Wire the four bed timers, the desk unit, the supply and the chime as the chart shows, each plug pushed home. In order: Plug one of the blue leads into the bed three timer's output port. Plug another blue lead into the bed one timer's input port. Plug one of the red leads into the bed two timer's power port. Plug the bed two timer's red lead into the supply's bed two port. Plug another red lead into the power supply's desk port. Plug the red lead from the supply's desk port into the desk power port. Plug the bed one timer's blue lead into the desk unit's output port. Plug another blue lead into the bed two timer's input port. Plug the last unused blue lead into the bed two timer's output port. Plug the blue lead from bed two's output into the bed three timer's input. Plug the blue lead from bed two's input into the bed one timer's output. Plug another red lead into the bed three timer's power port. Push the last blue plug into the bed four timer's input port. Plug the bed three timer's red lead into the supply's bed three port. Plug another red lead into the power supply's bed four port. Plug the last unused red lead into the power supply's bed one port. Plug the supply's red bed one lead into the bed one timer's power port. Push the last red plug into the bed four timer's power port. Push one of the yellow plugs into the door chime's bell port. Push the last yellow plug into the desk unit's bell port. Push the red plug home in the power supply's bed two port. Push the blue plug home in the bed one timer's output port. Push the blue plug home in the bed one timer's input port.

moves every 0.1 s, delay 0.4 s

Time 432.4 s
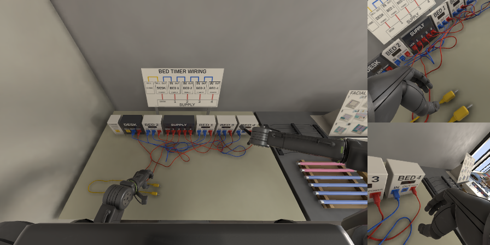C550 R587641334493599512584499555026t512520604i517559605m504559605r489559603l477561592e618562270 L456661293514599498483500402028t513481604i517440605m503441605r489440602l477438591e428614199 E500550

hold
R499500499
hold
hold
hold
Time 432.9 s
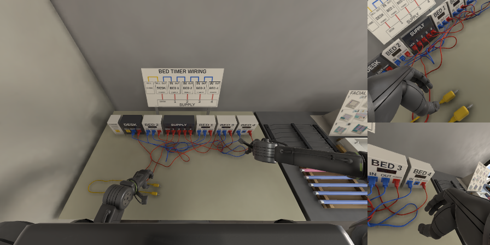C550 R580641324490599510572500570026t512520604i517559605m504559605r489559603l477561592e621561264 L456661293514599498483500402028t513481604i517440605m503441605r489440602l477438591e428614199 E500550

L498500499
L497500498
hold
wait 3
L505502498500499500500e502500499
L511505496e502500499
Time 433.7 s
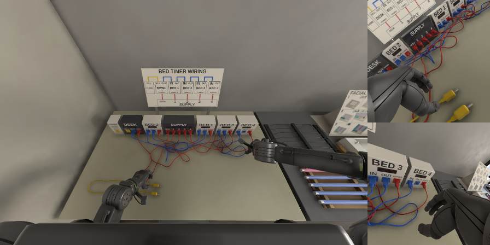C550 R580641324490599510571500570026t512520604i517559605m504559605r489559603l477561592e621561264 L455661293514599498483500402028t513481604i517440605m503441605r489440602l477438591e428614198 E500550

L515511495e501500499
L516517494500499500500e497500501
L512520495e492500503
L508521497e493501504
L504518498e496501503
L501514499e498501502
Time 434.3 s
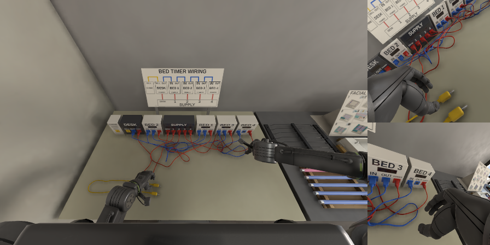C550 R580641324490599510571500570026t512520604i517559605m504559605r489559603l477561592e621561264 L458663292513599498483500401028t513481604i517440605m503441605r489440602l477438591e428614198 E500550

L500508499
hold
hold
hold
Lt500498500i500501500m500503500r500502500l500503500
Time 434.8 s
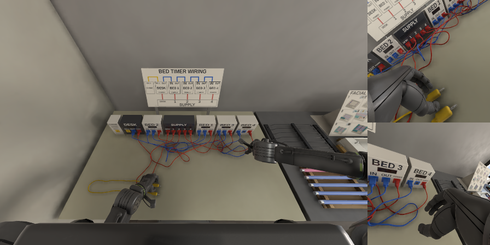C550 R580641324490599510571500570026t512520604i517559605m504559605r489559603l477561592e621561264 L461670291513599498484500401028t513481604i517440605m503441605r489440602l477438591e427614199 E500550

Lt500495500i500503500m500505500r500505500l500505500
Lm500505500l500505500
Lt500496500i500503501m500505500r500505500l500505500
Lt500496500i500503501m500505500r500505500l500505500
Lt500496500i500504500m500505500r500505500l500505500
Lt500496500i500506500m500505500r500505500l500504500
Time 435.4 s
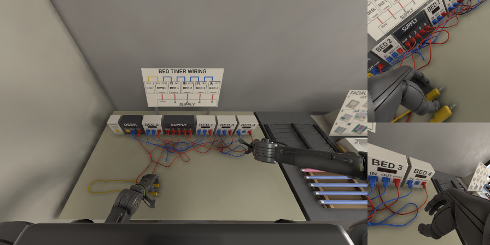C550 R580641324490599510571500570026t512520604i517559605m504559605r489559603l477561592e621561264 L461671291513599498484500401022t513478604i517442605m503444605r489443602l477442591e426614200 E500550

Lt500498500i500506500r500505500l500504500
Lt500501500i500505500m500500499r500505500l500504500
Li500507499r500505500l500504500
Lt501488496i500506498m500504498r500504500l500505500
Lt502476491i500510496m500508498
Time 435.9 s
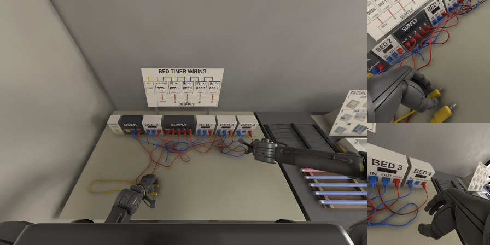C550 R580641324490599510571500570026t512520604i517559605m504559605r489559603l477561592e621561264 L461671291513599498484500401012t513474605i517448606m503450606r489451602l477449591e426614200 E500550

Lt504468485i499513494m500509497
Lt503470486i499515493r501504498
Lt503472487m501510495r501505498
Lt502474488i500518492
Lt502473487m501510496r500502499l500501500
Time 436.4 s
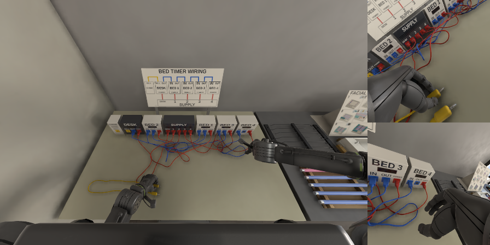C550 R580641324490599510571500570026t512520604i517559605m504559605r489559603l477561592e621561264 L461671291513599498484500401009t513472604i518451606m503451605r489456602l477455592e426614200 E500550

hold
L499499499
L499493499
L498485500500499500500
L494473504498496500500
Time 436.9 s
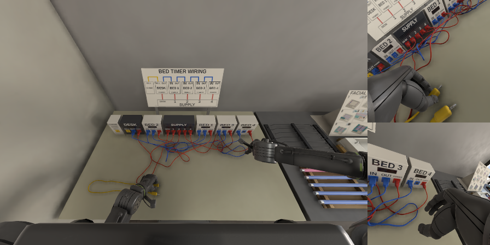C550 R580641324490599510571500570026t512520604i517559605m504559605r489559603l477561592e621561264 L461671291513599498484500401007t515470604i514449605m503452605r490460601l477456591e426614200 E500550

L487464511495491500500
L473465523490483500500e500514527
L461471533486476500500e496520544
L458481535485475500500e496521549
L461489532487477499500e499518545
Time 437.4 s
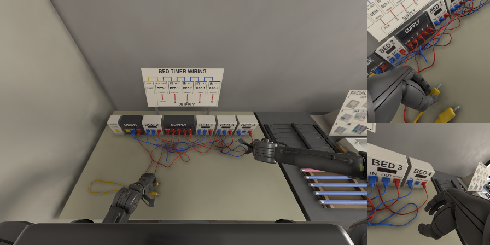C550 R580641324490599510571500570026t512520604i517559605m504559605r489559603l477561592e621561264 L460666292513599497486499401006t516470604i513449605m502453605r490460601l477456591e426614199 E500550

L468494529490480498500e478509543
L470498525491481498500e438491548
L464499529492478498500e411474557
L451500537491471497500e408461564
L439500545492464497500t498474488e427460563
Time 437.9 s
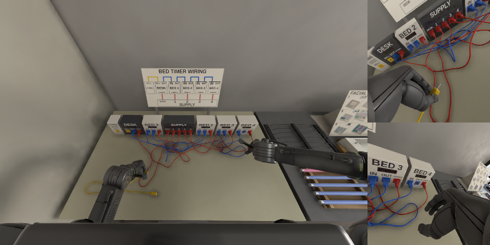C550 R580641324490599510571500570026t512520604i517559605m504559605r489559603l477561592e621561264 L447657303517597484515482403006t517469604i513449605m502453605r490460601l477456591e426621213 E500550

L433499550495460498500e451466556
L432498552499458500500e470474547
L434497552503458503500e483480542
L435497551506458507500e487481543
L437498551508459512500e488476549
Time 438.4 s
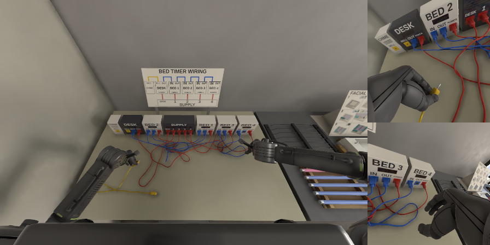C550 R580641324490599510571500570026t512520604i517559605m504559605r489559603l477561592e621561264 L432657317527594481546470417006t517469604i513449605m502453605r490460601l477456591e400613235 E500550

L439502550509460516500e491472555
L442507548508462519500e498472560
L450511541507467519500e508480556
L462513531505475516500e516491545
L476511520503484511500t497474487i504520492
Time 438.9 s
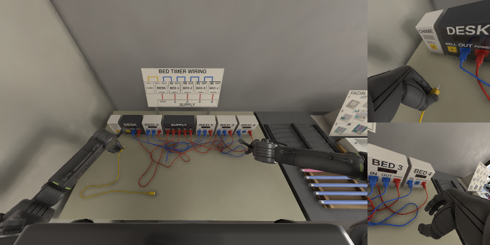C550 R580641324490599510571500570026t512520604i517559605m504559605r489559603l477561592e621561264 L406657339526597501586477454006t517469604i513448606m502453605r490460601l477456591e391604253 E500550

L488507510
L497504504501497503500
Li496518492m502511494r500501500
Lt502472486i494518493m502513494l500501500
hold
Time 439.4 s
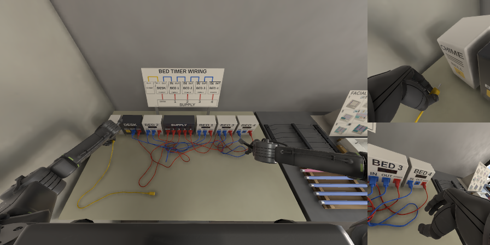C550 R580641324490599510571500570026t512520604i517559605m504559605r489559603l477561592e621561263 L389661353503599513599498489007t517470604i518448606m502452606r490460601l477456591e393596271 E500550

Lt509484493i497514495m500507497
L500499499t509483492l500501500
Lt509482492i496512495m501507497l500501500
Lt510479491i498514494m501507497l500502500
hold
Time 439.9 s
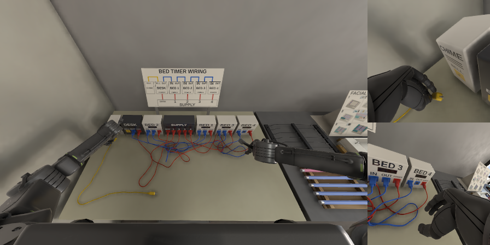C550 R580641324490599510571500570026t512520604i517559605m504559605r489559603l477561592e621561263 L388662354501599514600500490000t506462601i522455605m503455605r490460601l477457591e395597273 E500550

Lt510478490i497515494m500508496r500501500
Lt510477489m500509496
Lt510476488i499516493
Lt510474487r500501500
Lt509472486i501517493m502509496l500501500
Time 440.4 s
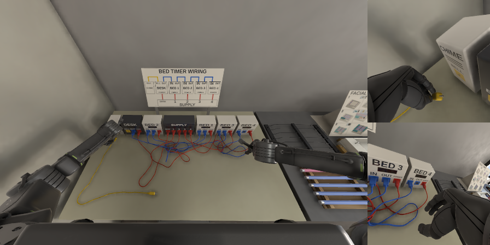C550 R580641324490599510571500570026t512520604i517559605m504559605r489559603l477561592e621561263 L388662354501599514600500490000t506464602i518454605m503456605r490460601l476459592e395597273 E500550

hold
hold
hold
hold
L501500497
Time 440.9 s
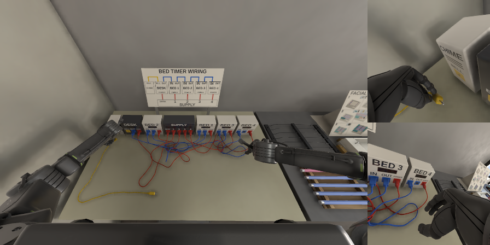C550 R580641324490599510571500570026t512520604i517559605m504559605r489559603l477561592e621561263 L388662354501599514600500490000t504463602i519457605m501456606r490462601l476460592e395597273 E500550

L503503493
L506508487
L508513482
L509516480
L508516482
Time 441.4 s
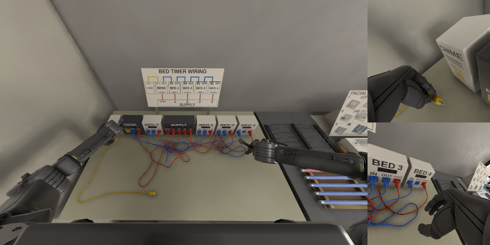C550 R580641324490599510571500570026t512520604i517559605m504559605r489559603l477561592e621561263 L388662353501599514600500490000t503463602i518457605m502456606r490462601l477460591e395597273 E500550

L506514487
L504510492
L503506496
hold
hold
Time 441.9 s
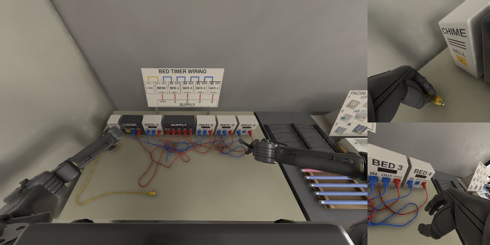C550 R580641324490599510571500570026t512520604i517559605m504559605r489559603l477561592e621561263 L391667347501599514600500490000t503463602i518457605m502456606r490462601l477460591e394599270 E500550

hold
hold
hold
L500500499500500500500
hold
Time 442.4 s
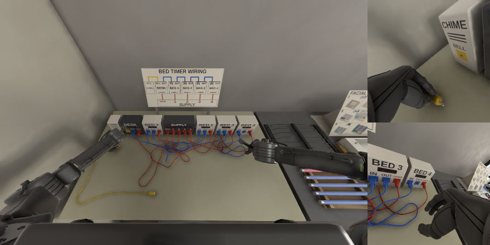C550 R580641324490599510571500570026t512520604i517559605m504559605r489559603l477561592e621561264 L392668346501599514600500490000t503463602i518457605m501456606r490462601l477460591e394600269 E500550

hold
hold
L500499499
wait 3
Lt513476487i498515493m502509495r500501500
L500501499t512481490i499512494m502507496r500499500l500498501
L500503499t511497497i500499499m501497499r499490502l498491501
L500504499t508516502i499487501m501486500r498480502l499482501
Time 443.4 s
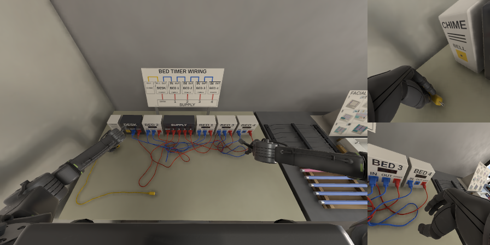C550 R580641324490599510571500570026t512520604i517559605m504559605r489559603l477561592e621561263 L392668346501599514600501490000t503463602i518457605m502456606r490462601l477460591e394600269 E500550

Lt507521502i497482501m501485500r500484501l500481500
Lt507521502i497485500m499485501r501491499l501487499
L500501499t505516501i498488499m500490500r501494500l502494499
Lt502504501i499496500m501497500l501497499
Lt500498500i500501500m501500499r500496500
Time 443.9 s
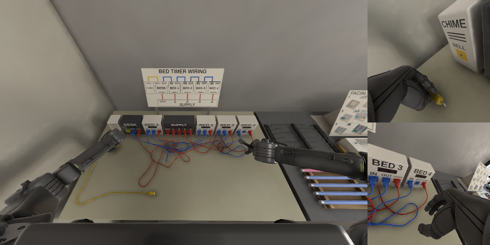C550 R580641324490599510571500570026t512520604i517559605m504559605r489559603l477561592e621561263 L392669346501599514600501490000t507465602i520453605m502453606r489453602l475452593e394600269 E500550

L500499499500502500500l500499500
L500499499500505500500t499496500m500502499
L500499499500510500500t499498501
L500499499500515500500
L499497499500522500500
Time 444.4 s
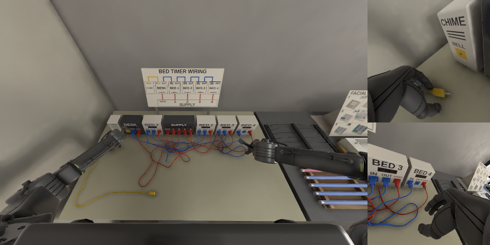C550 R580641324490599510571500570026t512520604i517559605m504559605r489559603l477561592e621561263 L392669346501599514600500490034t514485604i518438605m503438606r489441602l477438592e394600269 E500550

L499494498500529500500
L499490498500536500500
L499486497500541500500
L498484496500541499500
L498483496500538499500
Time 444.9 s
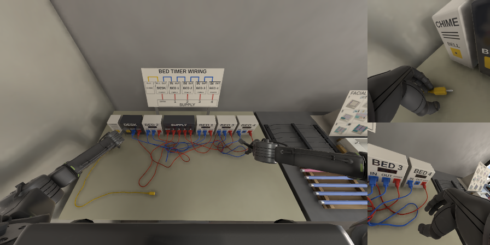C550 R580641324490599510571500570026t512520604i517559605m504559605r489559603l477561592e621561263 L392669346503599514597501476028t513481605i518440605m503440605r489440602l477438592e392599266 E500550

L498487496500528499500
L499492497500517500500
hold
hold
hold
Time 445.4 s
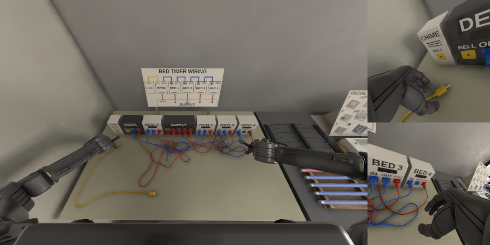C550 R580641324490599510571500570026t512520604i517559605m504559605r489559603l477561592e621561263 L392664345509599510573500432028t513481605i518440605m503440605r489440602l477438592e382589259 E500550

hold
L501499504500495500500
L502500508500490500500e507507511
L503506512500486500500
L504512513500485500500
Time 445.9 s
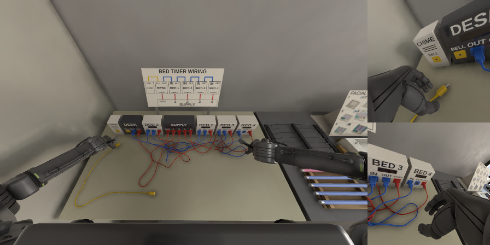C550 R580641324490599510571500570026t512520604i517559605m504559605r489559603l477561592e621561263 L391663345510599508562500421028t513481605i518440605m503440605r489440602l477438592e379586258 E500550

L503518510500488500500
L502519506
L501517502501496500500
L501513500
L501508499
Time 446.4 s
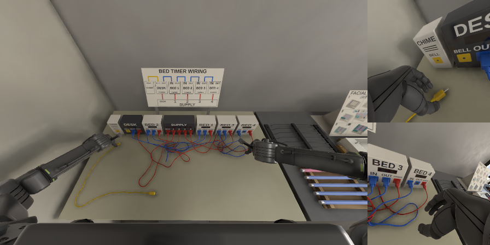C550 R580641324490599510571500570026t512520604i517559605m504559605r489559603l477561592e621561263 L392665349509599510572500431028t513481605i518440605m503440605r489440602l477438592e382589261 E500550

hold
L500501499
hold
hold
L499500500t500494500i500505500m500504500r500504500l500505500
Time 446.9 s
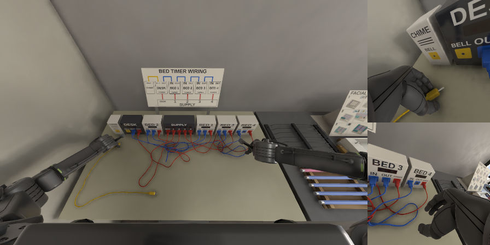C550 R580641324490599510571500570026t512520604i517559605m504559605r489559603l477561592e621561263 L393670350509599511576500435028t513481605i518440605m503440605r489440602l477438592e387594264 E500550

hold
Li500505500m500504500r500504500l500505500
Lt500495500i500505500m500505500r500504500l500505500
Lt500495500i500505500r500504500l500505500
Lt500495500i500505500m500505500r500504500l500505500
Lt500495500i500505500m500505500r500504500l500505500
L500498499t500498499i500501500m501500500r500506500l500505500
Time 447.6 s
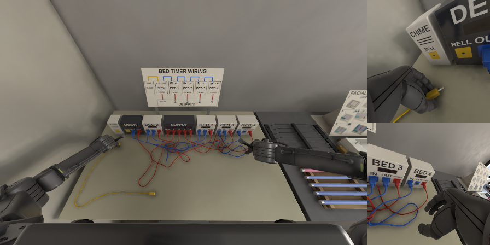C550 R580641324490599510571500570026t512520604i517559605m504559605r489559603l477561592e621561263 L392671350509599511576500435019t513476605i518445605m503444605r490444602l477443592e387594264 E500550

L500493499t501487495i499506497m501502498
L500485499t502476489i499512495m501505497r500504500
L499475500500496500500t503471485i499516493m500508496
L498469501500490500500t503472486m500507497r501504499
L496472503500480500500t503474487
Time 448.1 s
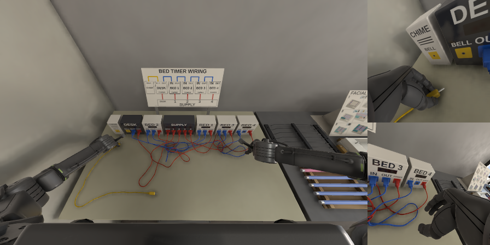C550 R580641324490599510571500570026t512520604i517559605m504559605r489559603l477561592e621561263 L392671350509599511576500435011t513473605i518449606m503448606r489450602l477450592e387594264 E500550

L493480505500470500500
L492490506500463500500t502474487m500508497r500504498e520511523
L492497507500461500500
L494501506500467500500
L496504504500475500500
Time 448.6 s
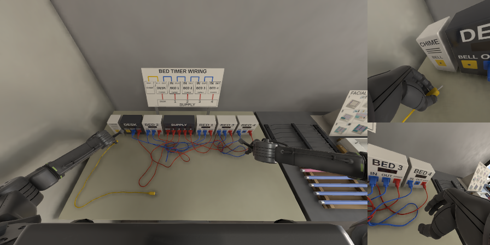C550 R580641324490599510571500570026t512520604i517559605m504559605r489559603l477561592e621561263 L392662351508599512581500442008t514469604i517448606m503448605r490453602l477452592e385592264 E500550

L498503502500485500500
hold
hold
L500500499
hold
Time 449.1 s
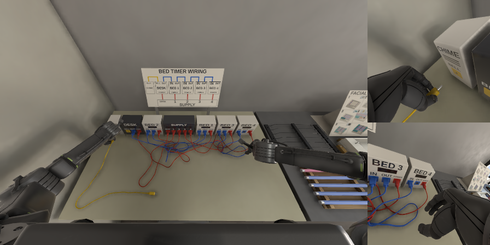C550 R580641324490599510571500570026t512520604i517559605m504559605r489559603l477561592e621561263 L389661353503599514598500481008t514469604i517448606m503449605r490454601l477452592e393596272 E500550

hold
L500501504
L500502510500502501500
L500503517
L501503521500502500500
L501502521500502500500
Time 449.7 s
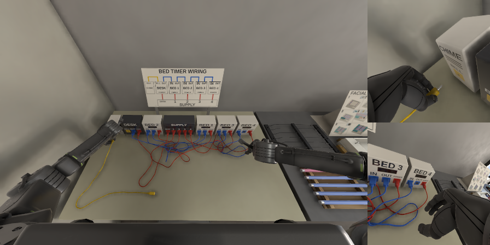C550 R580641324490599510571500570026t512520604i517559605m504559605r489559603l477561592e621561263 L388662354502599514599500490008t514469604i517448606m503449605r490454601l477452592e395597273 E500550

L501501518
L500500513
L500500509
L499499507
L500499506
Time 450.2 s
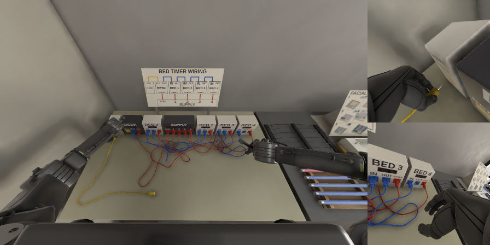C550 R580641324490599510571500570026t512520604i517559605m504559605r489559603l477561592e621561263 L389663360502599514599500488008t514469604i517448606m503449605r489454601l477452592e399598278 E500550

hold
hold
hold
hold
L500499503t503469483i499520491m501509496l500501500
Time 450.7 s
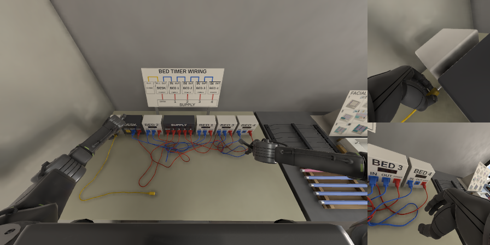C550 R580641324490599510571500570026t512520604i517559605m504559605r489559603l477561592e621561263 L389663364502599514599500487008t514469604i517448606m503449605r489454601l477452592e403597282 E500550

L500499506t504465479i499523490m501510496r501503499
L500499509
L500500510t505464478i503523490
L500499509i499524489m501511495r500503499l500501500
L500499509
hold
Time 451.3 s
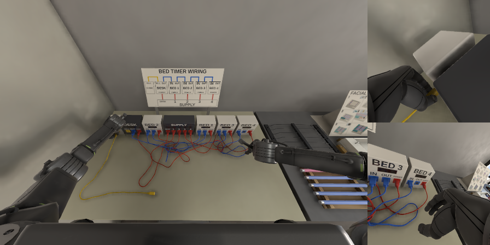C550 R580641324490599510571500570026t512520604i517559605m504559605r489559603l477561592e621561263 L389663366502599514599500487008t514469604i513448605m503449605r490455601l477453592e404597284 E500550

hold
hold
L500500504
hold
hold
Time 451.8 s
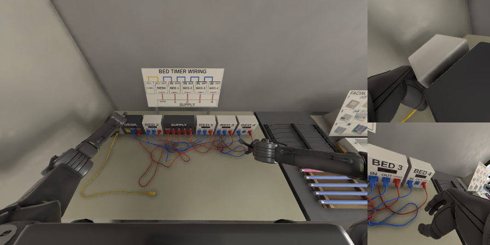C550 R580641324490599510571500570026t512520604i517559605m504559605r489559603l477561592e621561264 L389663369502599513599500487008t513469604i517448606m503449605r490455601l477454592e407596288 E500550

L500500500t505466481i499522491m501509496r500502499l500499500
L500500497t502482492i500511496m501503498r500496500l499494500
Lt500503500i500498499m501495500r500493500l500490500
Lt499511500i499494499m500492500r500489501l500490500
L500499498t500513500i499493499m500492500r500490501l500492500
Lm500495501r500492501l501494500
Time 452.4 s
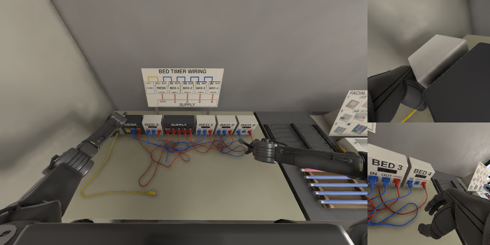C550 R580641324490599510571500570026t512520604i517559605m504559605r489559603l477561592e621561264 L389663369501599513599500487008t513469604i518448606m503449605r490455601l477454592e407596288 E500550

L500494497t500504500i500495500m500499500r500496500
L500491497t500500501i500499500
L501486498i500501501l500499500
L505482498i500502500
L514479498500501500500t500499500e491493498
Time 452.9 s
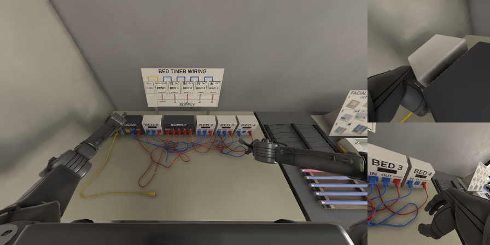C550 R580641324490599510571500570026t512520604i517559605m504559605r489559603l477561592e621561263 L389663368502599514599500487027t513480604i517441605m503441605r489442602l476442592e406597286 E500550

L526475498501503500500e484481503
L538478495500505500500e480466511
L551485489500508500500e481457516
L559493480499511499500e485457518
L562498472498514499500e490462516
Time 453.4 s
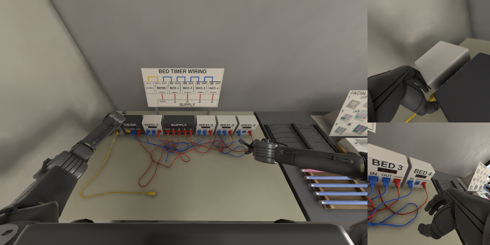C550 R580641324490599510571500570026t512520604i517559605m504559605r489559603l477561592e621561263 L390658367502599514599500487027t513480605i517441605m503441605r489441602l477439592e403596284 E500550

L561501464498517499500e492469511
L558501458498520500500e493475507
L556501453499523500500e494479505
L553500448499526499500e493477504
L548500441499530499500e493477503
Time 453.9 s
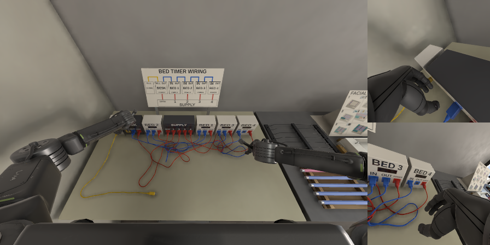C550 R580641324490599510571500570026t512520604i517559605m504559605r489559603l477561592e621561263 L410652364503599515597501475026t513480605i517441605m503441605r489441602l477439592e396582289 E500550

L544500435499533499500e490481498
L540501427498536499500e487489491
L536501421498538499500e482499481
L532501414499541499500e480504475
L528501408499544499500e475511463
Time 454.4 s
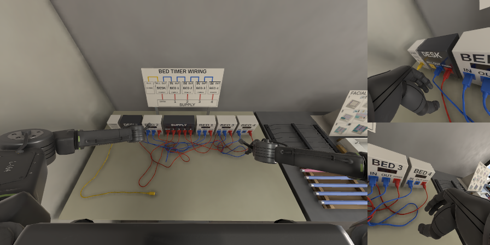C550 R580641324490599510571500570026t512520604i517559605m504559605r489559603l477561592e621561263 L432652346507599513585501447026t513480605i517441605m503441605r489441602l477439592e393573291 E500550

L524506405499546499500e471518450
L520514404499546499500e471524439
L514520414500541499500e476522441
L509521432500533499500e485516454
L505517454501523499500
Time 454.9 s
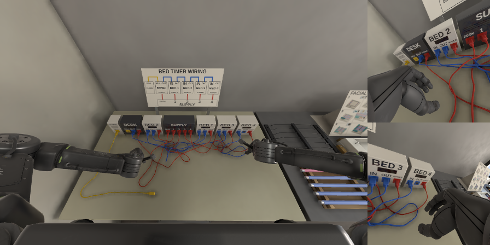C550 R580641324490599510571500570026t512520604i517559605m504559605r489559603l477561592e621561263 L445653316511599507547501412026t513480605i517441605m503441605r489441602l477439592e387571284 E500550

L503511474500513500500
L501506488500506500500
hold
hold
hold
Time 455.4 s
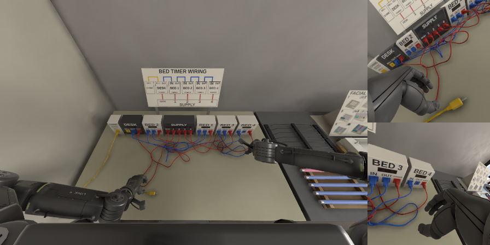C550 R580641324490599510571500570026t512520604i517559605m504559605r489559603l477561592e621561264 L451659286514599500498500400026t513480605i517441605m503441605r489441602l477439592e379579266 E500550

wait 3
L500500500
hold
hold
L506503498500499500500
L512507497e509515504
L517512497500498500500e513523503
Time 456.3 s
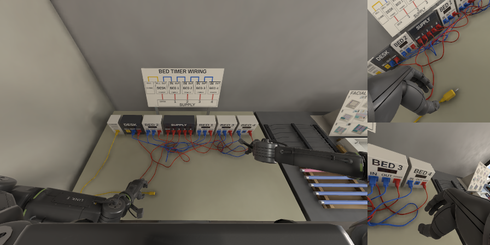C550 R580641324490599510571500570026t512520604i517559605m504559605r489559603l477561592e621561264 L451661283514599499493500400026t513480605i517441605m503441605r489441602l477439592e378580264 E500550

L518517497500498500500
L514520497
L509521497
L505518498
L502514499
